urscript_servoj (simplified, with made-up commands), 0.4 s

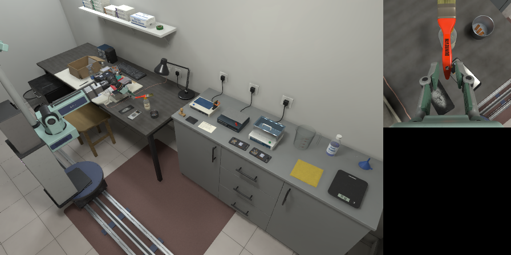R joints 13 99 43 41 -14 -66 -155, 681 -197 905, 47 -34 -82, -59 -81 0, 30. Torso joints 520. Base. Camera -276 -1755 2153, 53 49 -69, 65 -76 -4
servoj([0.2258, 1.7216, 0.043, 0.041, -0.2467, -1.1571, -2.7068])
rq_move(174)
set_torso([0.520])
set_base([0.000, 0.000, 0.0000])

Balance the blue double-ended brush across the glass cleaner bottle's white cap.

servoj([0.1015, 1.7707, 0.023, 0.021, -0.2493, -1.2078, -2.7067])
